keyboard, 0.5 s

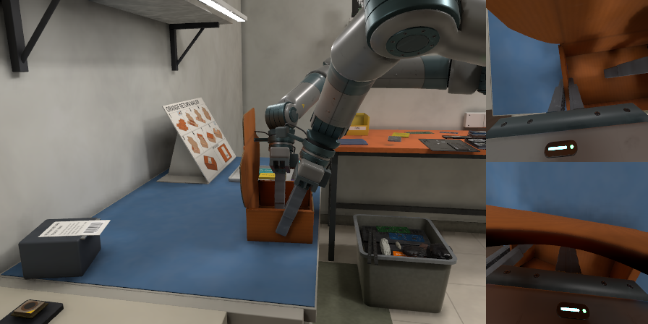R 85 357 918, -6 93 -37, 14 38 91, 0. L 82 339 803, -38 93 4, 15 2 99, 10. Base. Camera 374, 0 23 97, 100 2 0

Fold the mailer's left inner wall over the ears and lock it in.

R> a8 r70 s26 k1 L> f2 j2 x2
